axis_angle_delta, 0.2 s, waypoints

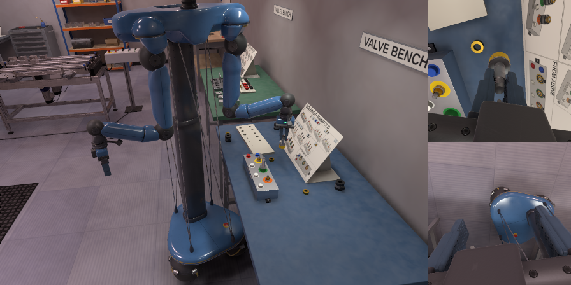R 44 -513 153, 0 0 -100, -99 12 0, 94. L 295 397 157, -1 0 -100, 66 75 0, 17. Base. Camera 1294 -594 959, -75 41 -52, 50 87 -3

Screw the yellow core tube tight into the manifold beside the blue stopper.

right position: 0.0 0.0 0.0; rotation: 0.78 -0.63 -0.06 0.1
left position: 1.9 -6.1 0.4; rotation: -0.02 -0.04 1.00 11.0; gripper: 0.0
